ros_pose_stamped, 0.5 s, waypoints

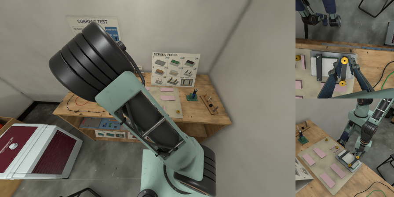R 388 261 73, 1 0 -100, -33 95 0, 24. Base. Camera -4 138 691, 63 3 -78, 4 -100 0
pose: {position: {x: 0.3881, y: 0.2611, z: 0.0731}, orientation: {x: -0.166, y: 0.986, z: 0.001, w: 0.005}}
gripper: {position: 0.0241}
base: {forward: 0.0000, left: 0.0000, turn_left: 0.000}

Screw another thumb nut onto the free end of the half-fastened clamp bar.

pose: {position: {x: 0.3858, y: 0.2631, z: 0.0738}, orientation: {x: -0.418, y: 0.908, z: 0.001, w: 0.004}}
gripper: {position: 0.0391}
